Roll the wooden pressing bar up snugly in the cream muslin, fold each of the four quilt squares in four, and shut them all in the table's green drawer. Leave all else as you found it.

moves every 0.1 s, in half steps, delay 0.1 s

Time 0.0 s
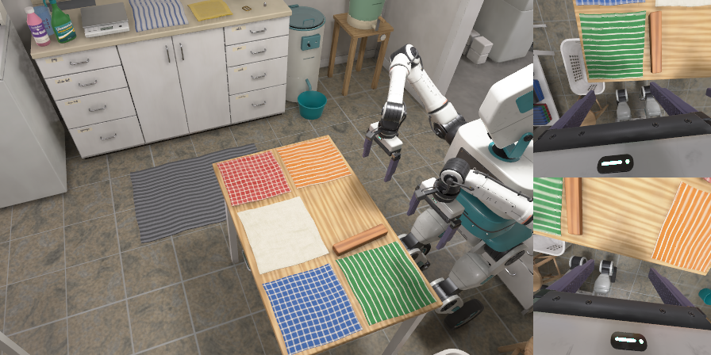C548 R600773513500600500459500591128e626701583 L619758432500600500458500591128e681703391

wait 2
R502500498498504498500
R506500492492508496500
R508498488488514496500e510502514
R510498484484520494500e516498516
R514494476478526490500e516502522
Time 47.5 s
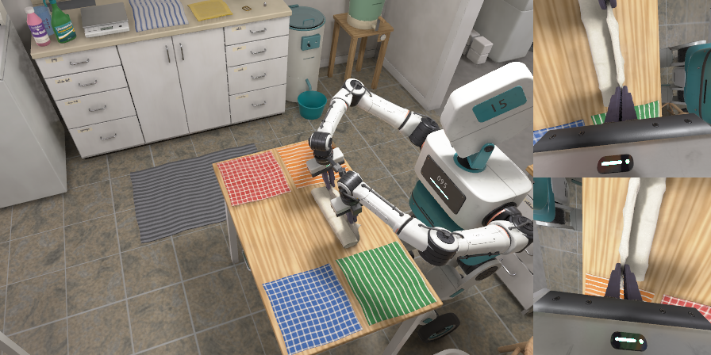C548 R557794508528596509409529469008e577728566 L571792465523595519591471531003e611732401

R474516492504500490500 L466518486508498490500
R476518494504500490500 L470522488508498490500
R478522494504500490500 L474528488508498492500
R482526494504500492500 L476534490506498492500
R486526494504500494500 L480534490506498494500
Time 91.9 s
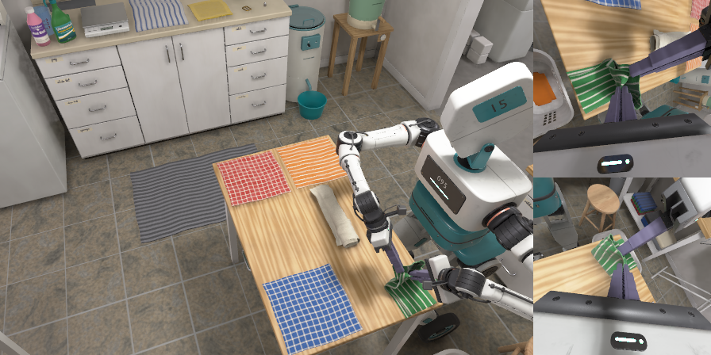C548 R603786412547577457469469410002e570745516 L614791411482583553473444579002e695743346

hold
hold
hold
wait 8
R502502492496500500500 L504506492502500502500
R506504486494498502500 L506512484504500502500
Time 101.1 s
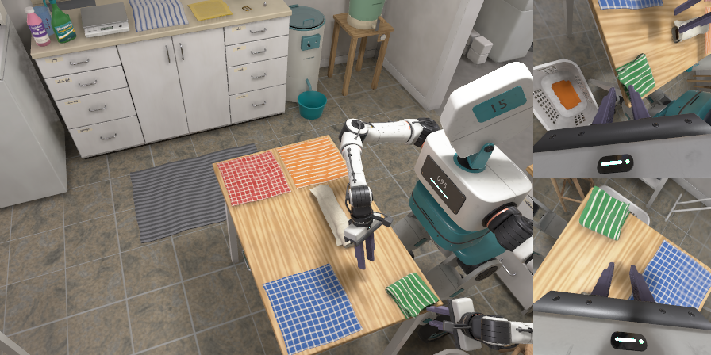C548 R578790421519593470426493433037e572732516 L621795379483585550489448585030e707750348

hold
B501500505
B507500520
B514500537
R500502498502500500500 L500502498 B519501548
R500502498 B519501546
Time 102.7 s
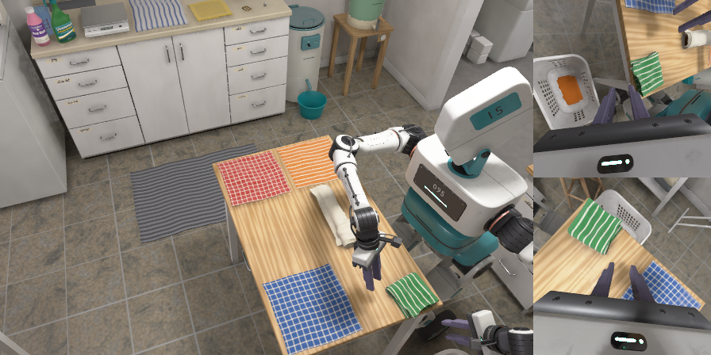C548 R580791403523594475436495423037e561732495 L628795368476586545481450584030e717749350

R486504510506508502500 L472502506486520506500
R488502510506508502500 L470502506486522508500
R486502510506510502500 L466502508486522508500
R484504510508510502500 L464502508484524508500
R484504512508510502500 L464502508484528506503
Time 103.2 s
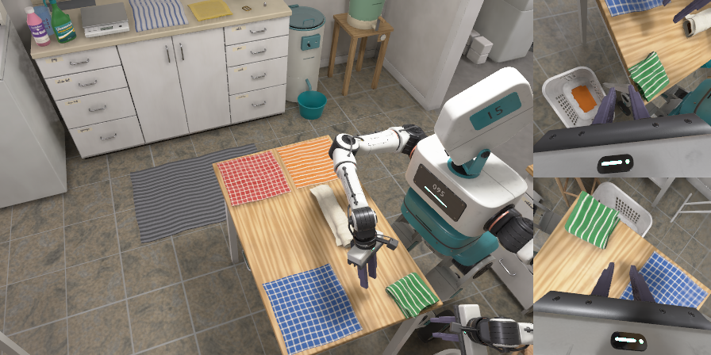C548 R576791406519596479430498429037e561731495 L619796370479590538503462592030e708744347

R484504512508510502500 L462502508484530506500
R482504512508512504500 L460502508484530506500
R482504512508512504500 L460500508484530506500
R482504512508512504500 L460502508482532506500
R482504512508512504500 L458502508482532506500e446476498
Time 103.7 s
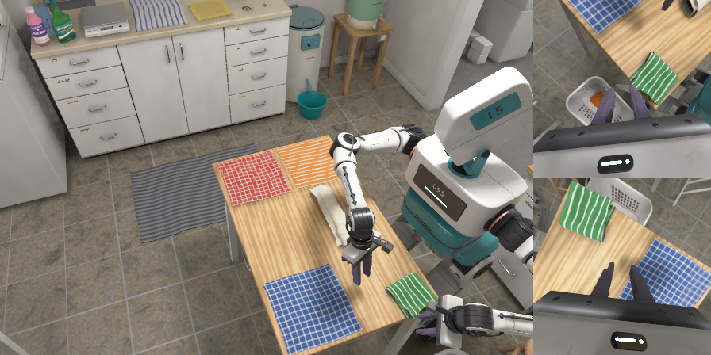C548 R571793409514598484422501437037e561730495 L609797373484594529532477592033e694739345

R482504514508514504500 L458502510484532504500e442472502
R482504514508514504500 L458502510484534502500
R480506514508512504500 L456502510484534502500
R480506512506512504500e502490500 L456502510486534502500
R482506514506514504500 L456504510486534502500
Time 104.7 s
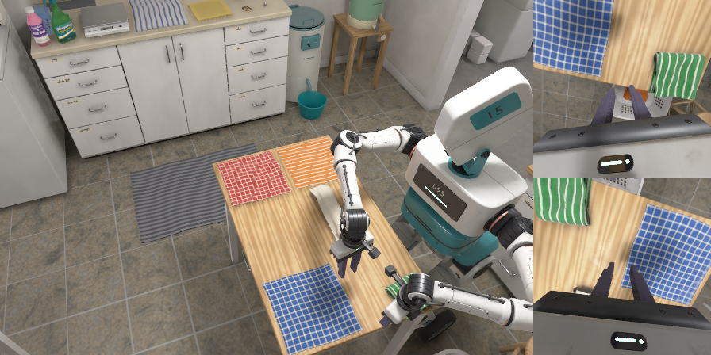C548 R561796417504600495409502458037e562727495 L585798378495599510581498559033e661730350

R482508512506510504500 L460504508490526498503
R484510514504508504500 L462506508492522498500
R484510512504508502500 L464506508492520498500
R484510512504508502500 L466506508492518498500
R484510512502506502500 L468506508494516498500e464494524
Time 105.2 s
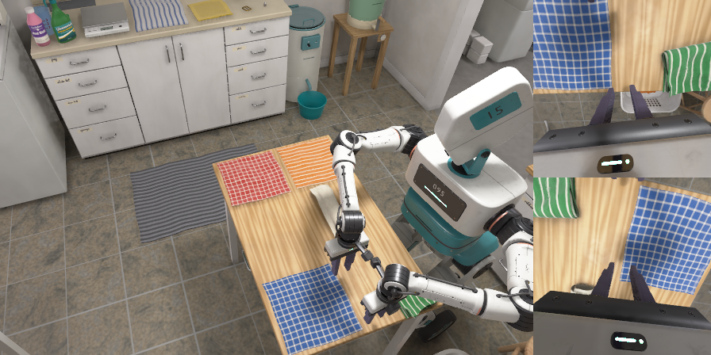C548 R556798420501600499406501465037e562728495 L575800380499600502592500540036e648730356

R486512512502504502500 L470506506496514500500
R486512510502504502500 L470506506498510500500
R488514508e498498506 L474510506498506500500
R488518510 L476514506
R488528510 L476526506
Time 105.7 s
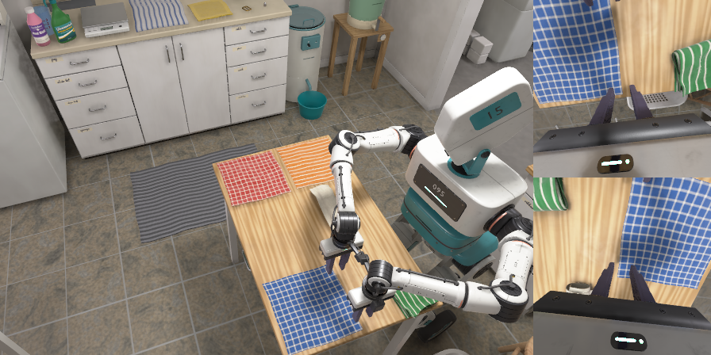C548 R553802423500600500405500468037e561728497 L568802382500600500595500532036e640730361

R490538508 L480538506
R494540506 L486540504
R496534504 L492534500
R498526502 L498526500
R500520498 L500520500
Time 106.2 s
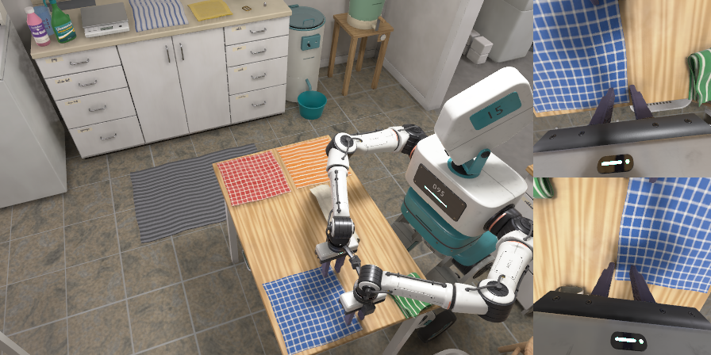C548 R551811424500600500405500468037e559733498 L564811383500600500595500532036e636735363

L500512500
R500504500
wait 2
R500502500500500500493 L500502498500500500494
R498502500500500500487 L498502498500500500488
hold
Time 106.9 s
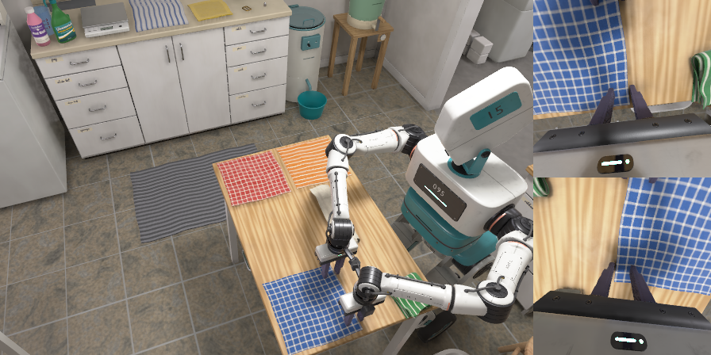C548 R551812424500600500405499468036e559734498 L564812383499600500595501532036e636736362

R498502500500500500491 L498502500500500498482
R496502500 L498502500
R496502500500500500493 L498502500500500500494
L498502498500500500500
R498502498502500498497 L498502498500500500496
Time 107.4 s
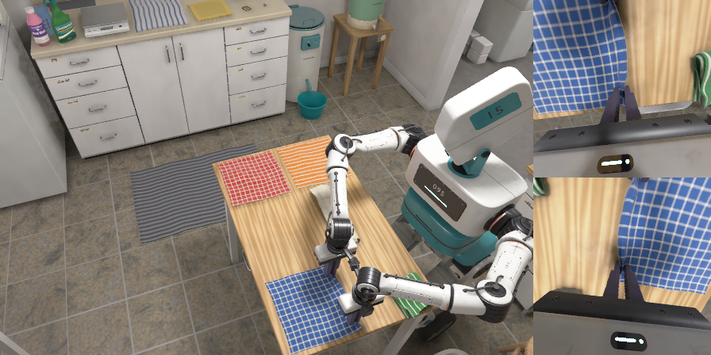C548 R550812424499600499405499468011e559734498 L564812383500600500595500533012e636736363

L496502498
R498502498500500500495 L496502498500500500495
R496502498
L498502498
R496502500 L496502498
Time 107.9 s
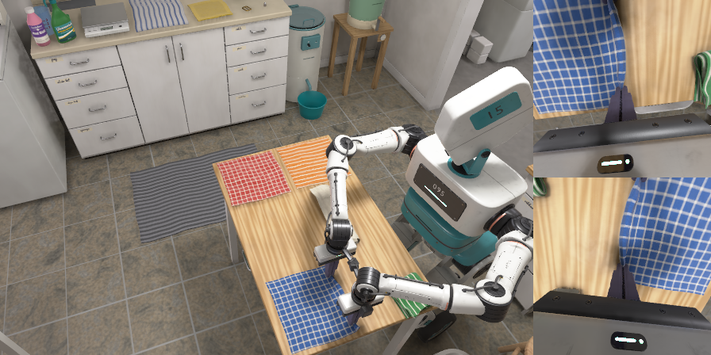C548 R550812424500600500405500468002e559734497 L563812382500600500595500532002e635736363

R496502500
L498502500
hold
hold
R506496492 L508496492
R514492486 L516490486
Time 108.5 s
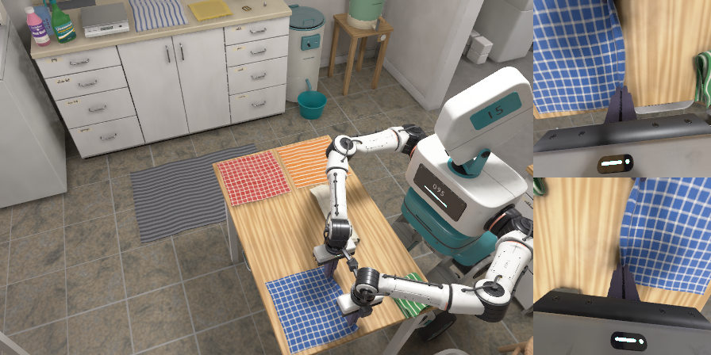C548 R549812423500600500405500468002e559735497 L563812382500600500595500532002e636736363

R520488482e510488482 L522488482e522486486
R524488482 L526488484
R528492482 L530492484
R532494484 L532496484500500498500
R534496490 L534496488
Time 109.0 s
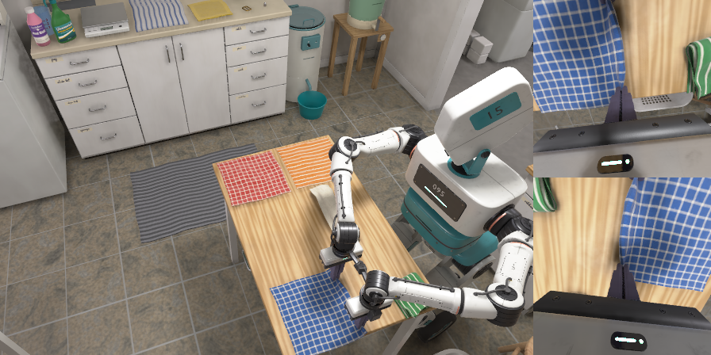C548 R556810419500600500405500468002e562732493 L570810378499600500595501532002e643734358

R534496496 L536494494
R536492504 L536492502
R538486510 L538486510
R542478514e502474510 L542476514
R544470516 L544470516
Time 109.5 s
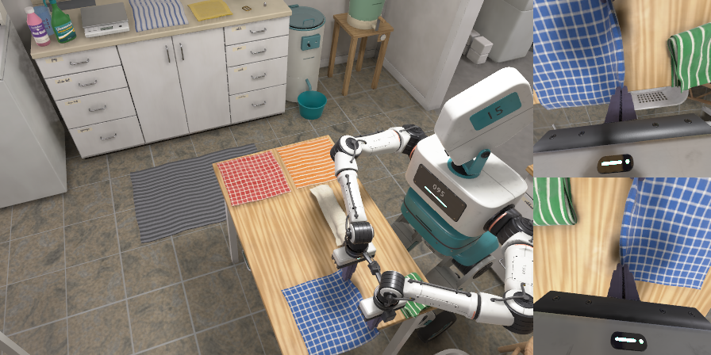C548 R565807419499600500405499468002e562729494 L580807378500600499595500532002e652732353

R546464516 L546464516
R544460516 L544460514e536476492
R538458514 L538458512
R532456512 L534458512
R526454508 L526454510
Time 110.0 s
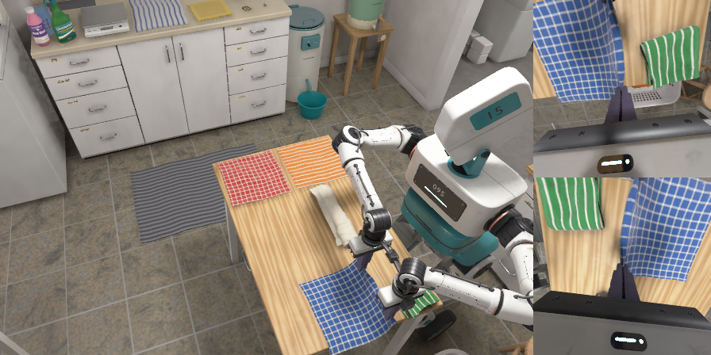C548 R577797423499600500405499468002e564721497 L591797382500600500595501532002e660727351

R522450506e512470504 L522450508
R520446506e514468506 L520444506
R520442506e514470506 L518442506
R516444506 L516444506
R514450504 L514450504
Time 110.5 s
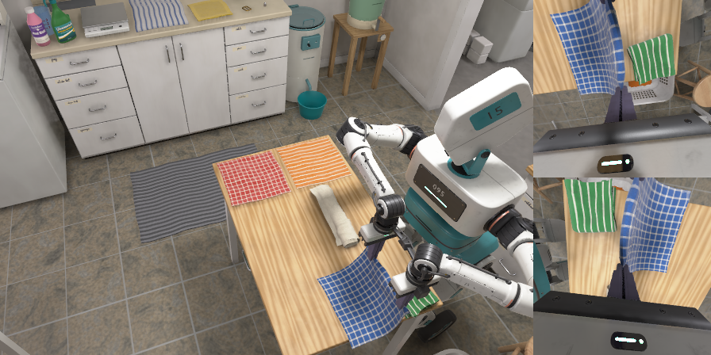C548 R583782425500600500405500468002e567714499 L597782383500600500595500532002e665721352

R508462504 L510464504
R506476502 L506478502
R500498500500500498500 L500498500502500498500
R496518498502500496500 L494518498502500496500e492500502
R490536496504500492500 L490536496502500492500
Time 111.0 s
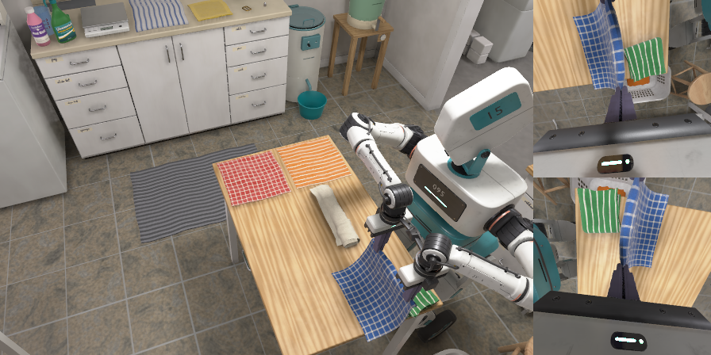C548 R584776426501600500405501468002e567713499 L598776384501600501595499533002e665720353

R486546496504500490500 L486544496502500490500
R484544496504500488500 L484544494504500488500
R482538494504500486500e490530492 L482538494506500486500
R478532492506500482500 L478532492506500484500
R474530492506500480500 L476530492506500480500
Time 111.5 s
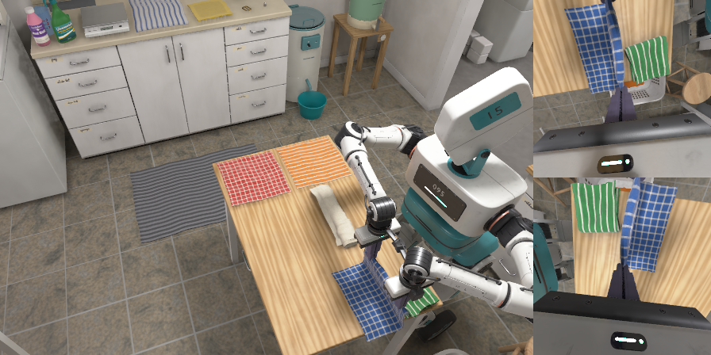C548 R580787424512599504406513468002e564722495 L594787383513599505594487532002e655724355

R474528492506500480500 L474528492506500480500
R474530490506502480500 L472530490506500480500
R474532490506500482500 L474532490506500482500
R474536492506500484500 L474534490504500484500
R476532494506500486500 L478532492504500486500e454520530
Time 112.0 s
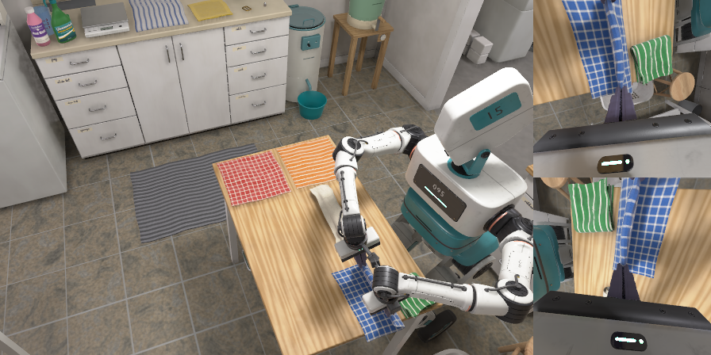C548 R573795422531595510411532469002e564734488 L587795380531594511589467531002e639731362

R482526494504500490500 L482528494504500490500
R490516496 L490516496
R498506500500500500500
R500500500 L500498500498500500500
hold
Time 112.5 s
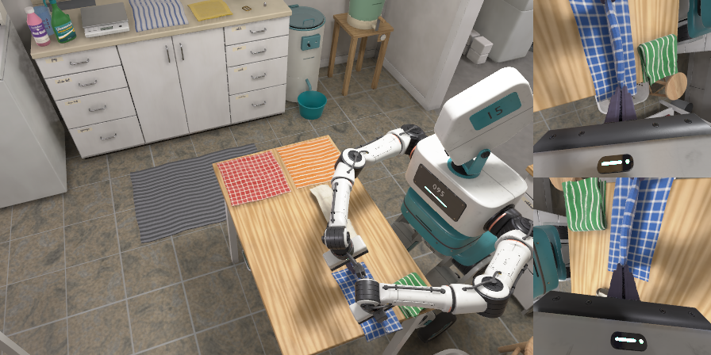C548 R570800421537592512413539470002e565738485 L584800379536592513587461530002e634733365

hold
hold
R494508498500500498500 L494508498
R488516496498502496500 L488518496502500498500
R484522494496502496500 L486524494
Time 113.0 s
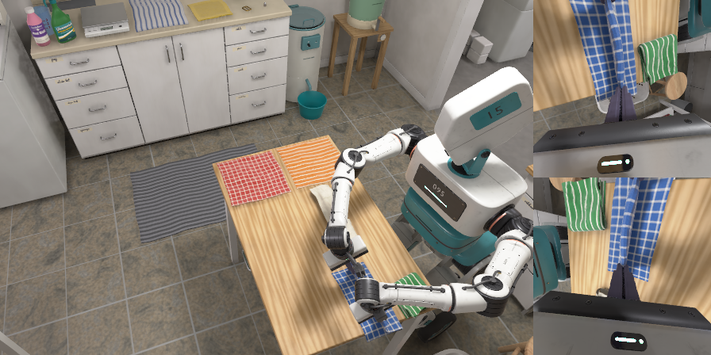C548 R569801420538592512413540470002e565739484 L583801379537592513587461530002e632735367

R482524494496502496500 L486524494500500498500
R482524494496502496500 L484524496500502498500
R482524494496502498500 L484524496
R484520496496502498500 L486522496500500498500
R490516496498502498500 L490516496
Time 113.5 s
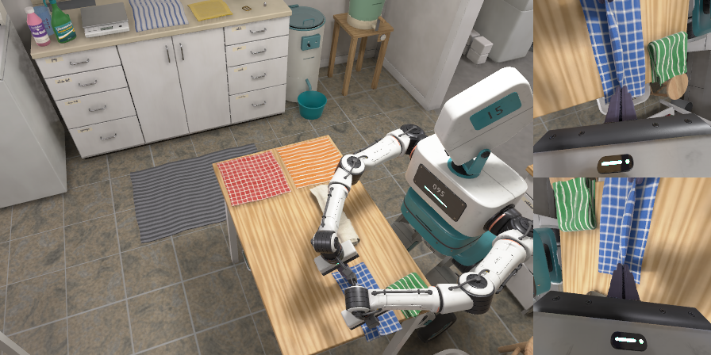C548 R564807419541591508414541471002e566744483 L579807378539591513586459529002e627740371

R494510498 L496510498
hold
L500500500
hold
L500500500500500498500
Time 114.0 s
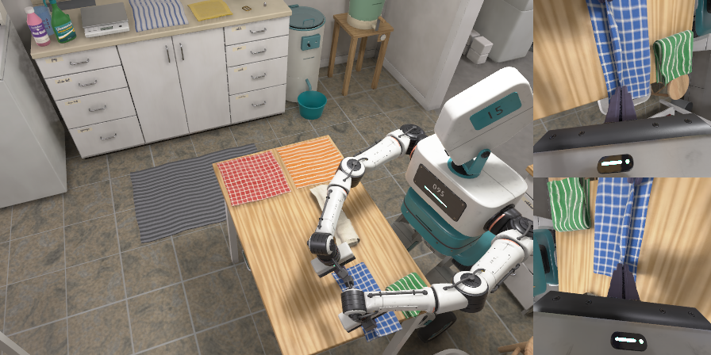C548 R563809418542591507414542471002e566745482 L578809377539591513586458530002e626741372

hold
L500500500
hold
R500500500500500500510 L500500500500500500510
R498498500500500500507 L498500500500500500507
R496498498500500500515 L498498498500500502515
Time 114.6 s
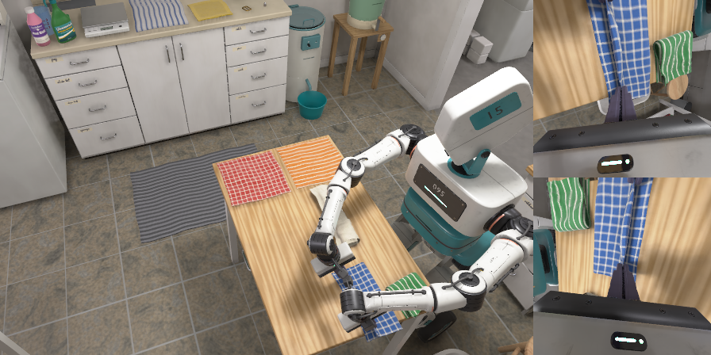C548 R563809418542591507414542471002e566745482 L578809377540591513586458530002e626741373

R496498498 L496498498
R496498498500500502516 L496498498500500502516
R494500498498500504500 L492498498498500502500
R490500498498500504500 L490500496498500504500
R484502496498500506500 L486502496498500508500
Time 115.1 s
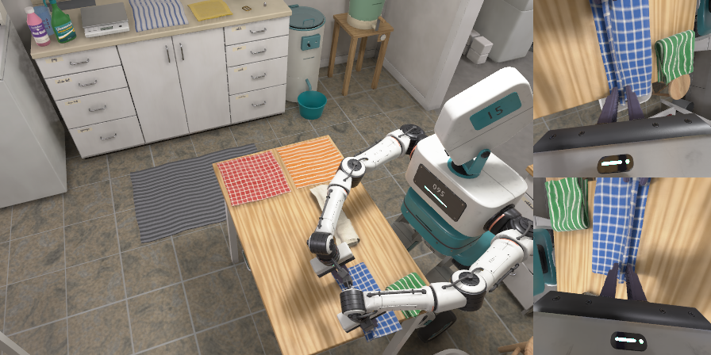C548 R561809418540592506413540471018e566745482 L576809377538592513587460530018e625741373

R482504492496500510500 L482504494496500510500
R480504492496500512500 L478504492496500512500
R476502494496500512500e500482504 L476502492496500512500
R476500490496500512500e500484502 L476500490496500512500e504490500
R474500490496500514500 L474500492496500514500e502484498
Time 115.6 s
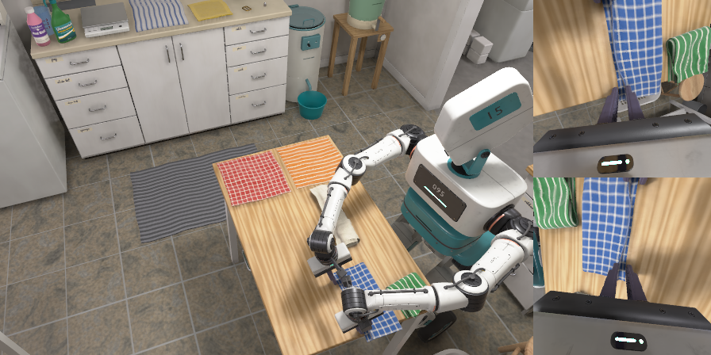C548 R555809416530595503409529469018e566742482 L570809374528596509590470531018e626740372

R476500492496500514500 L476500494496500514500e508490492
R480498496496500512500 L482500494496500512500
R490496502496500510500 L492496494498498510500
R496492512496500508503 L500492494498494510504
R496484530498500508500 L506488490500486508500
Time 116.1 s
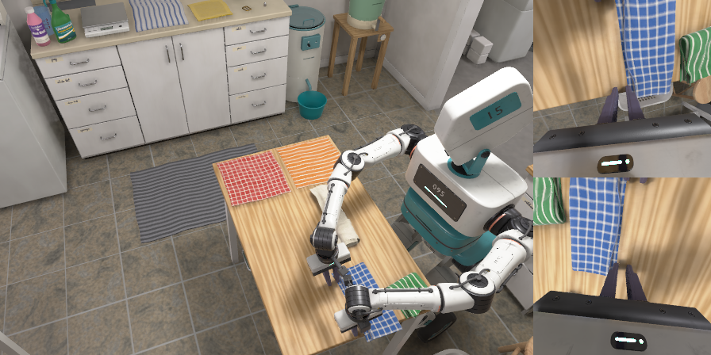C548 R551808416520598499407519468018e564739487 L567809373517598507592481534018e630737368

R498476544498500508506 L512484486504480508509
R498472558498500508500 L514480484506476508500
R498466568498500506504 L518476480508472508512
R496462576498500504500e482460584 L518474478510468506500
R496462580500500504503e488462584 L520474476512466504505
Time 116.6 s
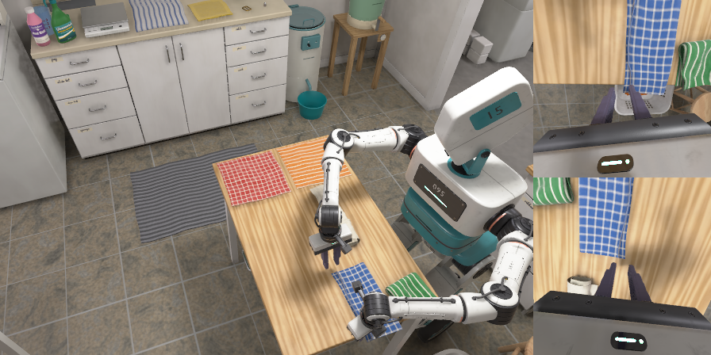C548 R550800432512599497406511468028e557730508 L571803368508599515583485554033e641735359

R496462582500500504500 L520472476514468504500
R496462580500500504503 L520472476514468504505
R496464576502498504500 L518476478512470502500e536492482
R496468568502498504500 L516478480512474500500
R496474556 L514480482510478500500
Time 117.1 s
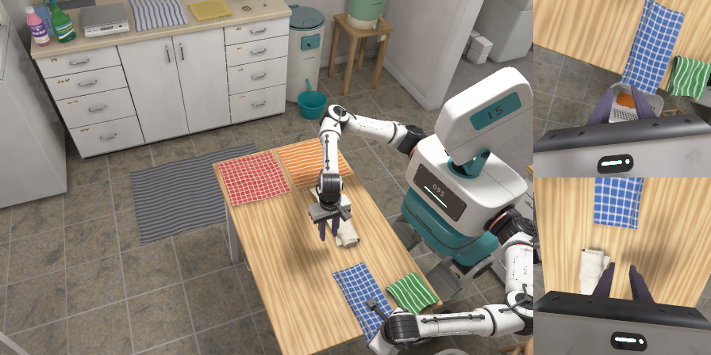C548 R549790453508600496406506468034e556724529 L576796362499596528565480573043e651733354

R498480542500500502500e506486540 L512486486508482500500
R500490522 L506494494
R500496508502500500503 L502498498502498500503
hold
hold
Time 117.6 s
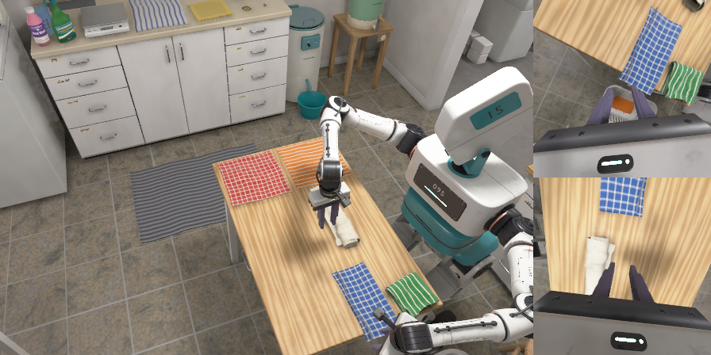C548 R549788459507600497406505468034e557722535 L577794360496595532559477578043e654733352

hold
hold
hold
hold
L504506500504492498500
L506510502510484498500
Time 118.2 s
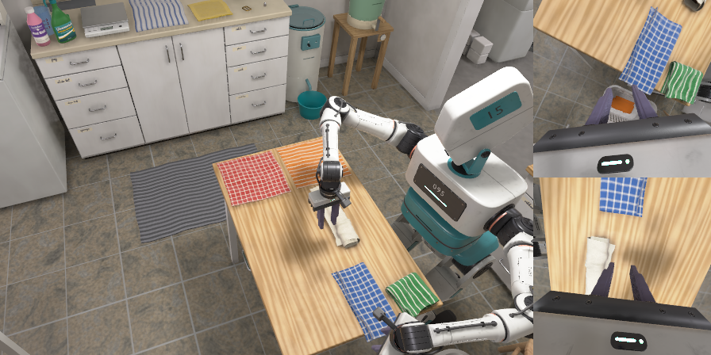C548 R549788459507600497406505468037e557722535 L578794360496594533557475579046e654734352

L510512504514478498500
L512512504516476498503
L512514504520474498500
L512516504522472496504
L512516504522472496500
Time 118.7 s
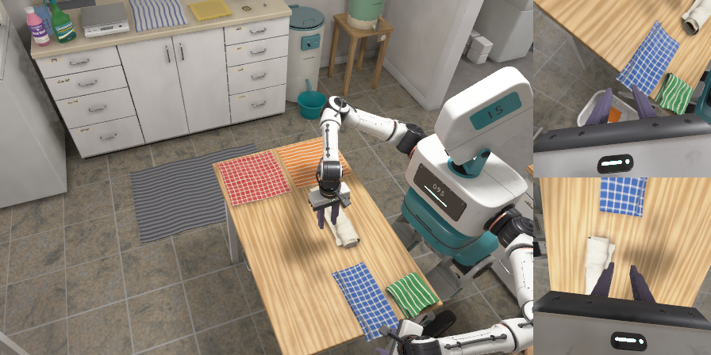C548 R549788459507600497406505468037e557722535 L581798361489588546537461584046e661739348

L514516504522472494506
L514516504524472492500
L514516504526474492500
L514516504526474490500
L514516504524476490500
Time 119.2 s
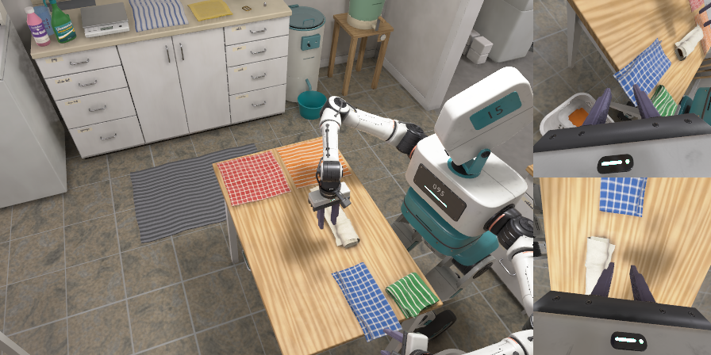C548 R549788459507600497406505468037e557722535 L584802362481577561512440579052e668745346

L512518504522478490500e516512496
L512518504522480490503
L510514504522482490500
L510514504520486492500
L508514502516488492500
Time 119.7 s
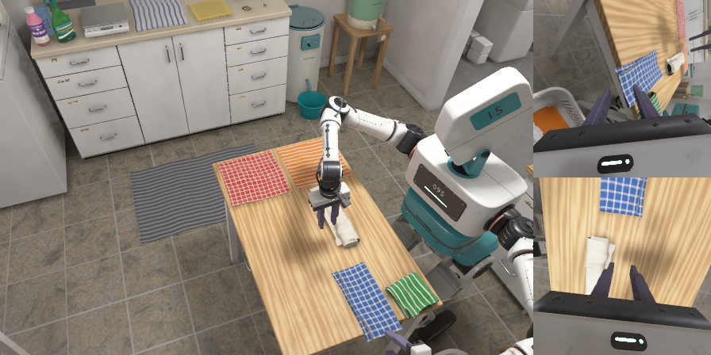C548 R549788459507600497406505468037e557723535 L587807363476565572492425566054e671749345

L506514502512490492500
Re500500500 L502512506510494494500e504520500
L500512512508496496500e502520500
L496512522506496498500e508518500
L492510530504496498500e508518500
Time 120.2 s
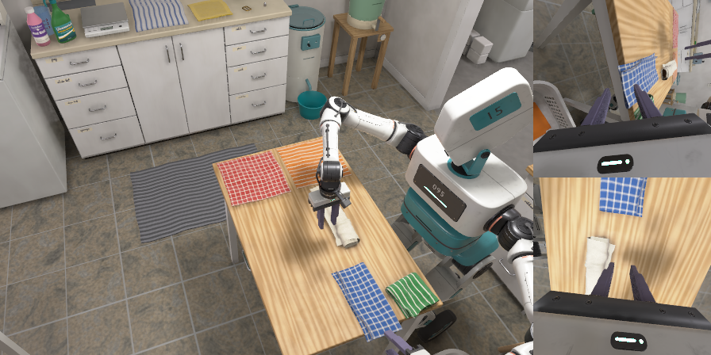C548 R549788459507600497406505468037e557723535 L588810366474560576485420558055e672754345

L490508536504498498500
L488510536504498498500
L490508532504498498500
L492506526504498498500
L496502516
